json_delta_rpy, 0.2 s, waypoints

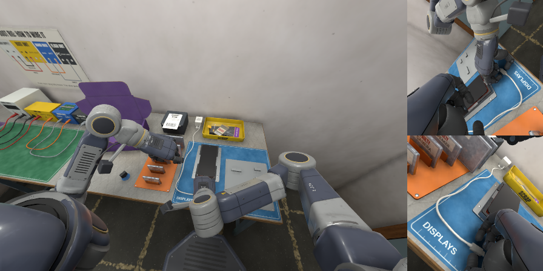R 295 55 -1, 0 0 -100, 98 19 0, 12, tips 18 28 106, 18 66 107, 6 44 75, -10 40 66, -21 39 59. L 349 173 128, 20 0 -98, 0 100 0, 18, tips 17 -24 107, 17 -70 108, 7 -43 75, -9 -40 66, -22 -39 60. Base. Camera 111 13 554, 66 10 -74, 15 -99 0

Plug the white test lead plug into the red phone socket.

{"right": {"position": {"x": 0.0, "y": -0.4, "z": -3.4}, "rotation": {"roll": -0.1, "pitch": 0.1, "yaw": -0.5}, "thumb": {"thumb_x": 0.0, "thumb_y": -0.2, "thumb_z": 0.0}, "index": {"index_x": -0.2, "index_y": -0.8, "index_z": 0.0}, "middle": {"middle_x": -0.1, "middle_y": 0.0, "middle_z": 0.1}, "ring": {"ring_x": -0.1, "ring_y": 0.4, "ring_z": -0.5}, "little": {"little_x": 0.2, "little_y": 0.0, "little_z": 0.1}}, "left": {"position": {"x": 0.0, "y": -0.1, "z": 0.0}, "grip": 0.19, "thumb": {"thumb_x": -0.2, "thumb_y": -0.2, "thumb_z": 0.0}, "index": {"index_x": -0.2, "index_y": -0.1, "index_z": 0.0}, "middle": {"middle_x": 0.0, "middle_y": 0.0, "middle_z": 0.1}, "ring": {"ring_x": 0.0, "ring_y": 0.0, "ring_z": -0.4}, "little": {"little_x": 0.2, "little_y": 0.0, "little_z": -0.5}}, "base": {"forward": -0.1, "left": 0.0, "turn_left": 0.0}}
